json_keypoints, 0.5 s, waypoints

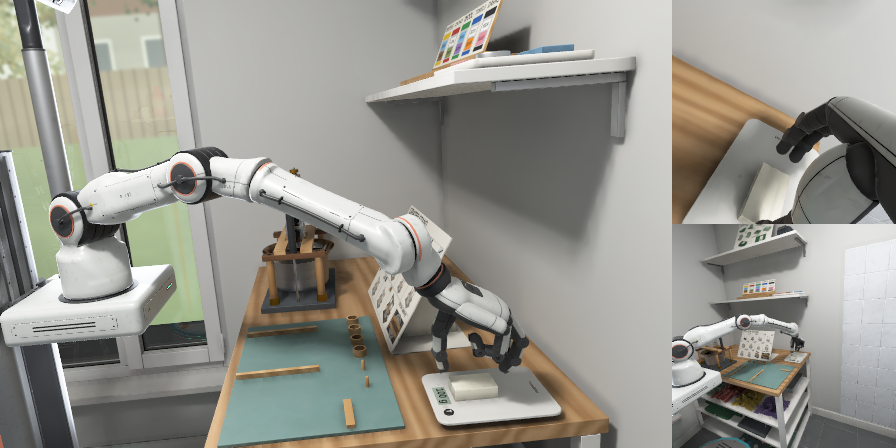R 847 -291 85, 0 16 -99, 100 -3 -1, 87, tips 21 12 177, 34 120 178, 9 121 178, -14 57 93, -30 55 84. Base. Camera 589 -1141 554, 3 98 -21, 100 -5 -8
{"arm": {"points": [847.6, -310.5, 203.3, 793.4, -289.6, 85.3, 900.8, -293.1, 84.3], "thumb": [21.2, 11.8, 176.7], "index": [33.6, 120.0, 177.7], "middle": [9.0, 121.2, 178.1], "ring": [-14.0, 56.8, 93.5], "little": [-30.4, 55.4, 84.4]}, "base": [0.0, 0.0, 0.000]}

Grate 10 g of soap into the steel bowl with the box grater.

{"arm": {"points": [856.6, -314.3, 208.7, 816.8, -281.7, 93.5, 890.4, -305.3, 87.5], "thumb": [21.7, 27.5, 175.8], "index": [33.1, 108.7, 177.7], "middle": [8.9, 110.3, 177.0], "ring": [-13.9, 57.1, 91.9], "little": [-29.7, 55.7, 82.7]}, "base": [-0.3, 0.5, 0.000]}
